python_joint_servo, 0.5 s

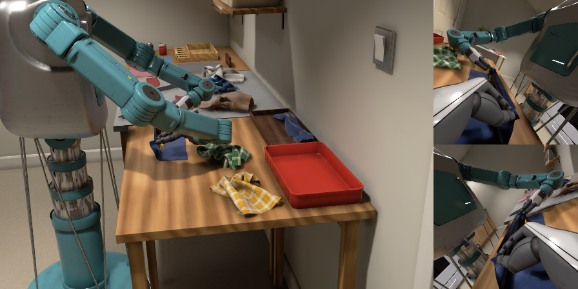R joints 49 24 -69 52 123 -99 -42, 308 -123 53, -94 7 -35, 8 100 0, 0, tips 16 40 123, 19 54 125, 6 45 63. L joints 53 13 -64 36 112 -110 -50, 328 124 54, -92 7 -38, 7 100 0, 0, tips 15 -39 125, 16 -53 126, 7 -45 63. Torso joints 343. Base. Camera 225 -1583 603, 17 92 -37, 98 -19 -3
right.servo_j([0.856, 0.411, -1.202, 0.908, 2.145, -1.729, -0.738])
right.gripper.move(0.000)
right.move_thumb(0.016, 0.040, 0.123)
right.move_index(0.019, 0.054, 0.125)
right.move_middle(0.006, 0.045, 0.063)
left.servo_j([0.929, 0.227, -1.125, 0.625, 1.953, -1.924, -0.880])
left.gripper.move(0.000)
left.move_thumb(0.015, -0.039, 0.125)
left.move_index(0.016, -0.053, 0.126)
left.move_middle(0.007, -0.045, 0.063)
torso.move(0.343)
base.move(0.000, 0.000, 0.000)

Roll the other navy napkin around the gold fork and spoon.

right.servo_j([0.881, 0.323, -1.206, 0.708, 2.161, -1.827, -0.782])
right.move_thumb(0.017, 0.057, 0.116)
right.move_index(0.020, 0.037, 0.117)
left.servo_j([1.001, 0.082, -1.155, 0.293, 1.919, -2.008, -1.023])
left.move_thumb(0.017, -0.060, 0.116)
left.move_index(0.021, -0.030, 0.116)
